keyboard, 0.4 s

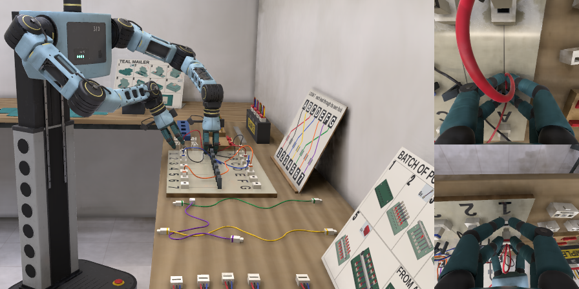R -136 449 1858, 49 86 12, -11 -7 99, 4, tips 18 -10 132, 19 10 131, -19 13 132, -19 -13 132. L -11 480 1873, 0 100 0, -8 0 100, 0, tips 19 6 130, 19 -9 130, -19 -8 130, -19 8 129. Base. Camera 509, 1 24 97, 100 -3 0

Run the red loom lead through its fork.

R> f1 L> a1 r10 w3
